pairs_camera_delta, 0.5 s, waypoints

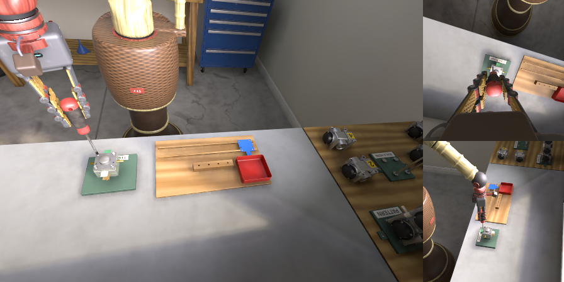R -315 -66 449, -11 61 79, 87 -33 38, 31. Camera 601, 13 -62 -77

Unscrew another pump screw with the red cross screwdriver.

position x=+1 y=+4 z=+1 rotation rx=+7.4 ry=-35.3 rz=-43.5 grip=-9
